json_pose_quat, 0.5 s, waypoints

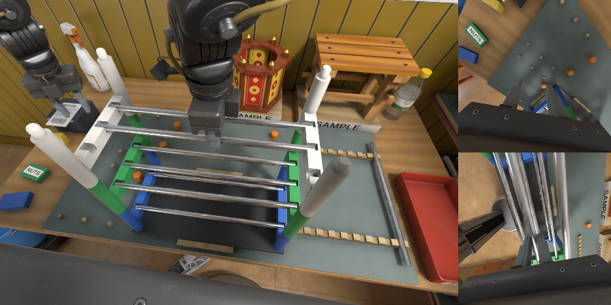R 389 78 381, 1 -1 -100, 100 1 1, 13. L 512 505 281, 0 0 -100, 49 -87 0, 44. Base. Head 9 54. Camera 121 11 718, 58 9 -81, 15 -99 0
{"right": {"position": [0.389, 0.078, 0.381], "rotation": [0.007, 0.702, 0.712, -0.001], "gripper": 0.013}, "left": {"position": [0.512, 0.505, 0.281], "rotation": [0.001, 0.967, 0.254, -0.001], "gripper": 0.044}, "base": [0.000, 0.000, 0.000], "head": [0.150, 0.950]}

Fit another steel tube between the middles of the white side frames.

{"right": {"position": [0.389, 0.077, 0.379], "rotation": [0.004, 0.702, 0.712, -0.002], "gripper": 0.028}, "left": {"position": [0.512, 0.506, 0.281], "rotation": [0.001, 0.967, 0.253, -0.003]}}
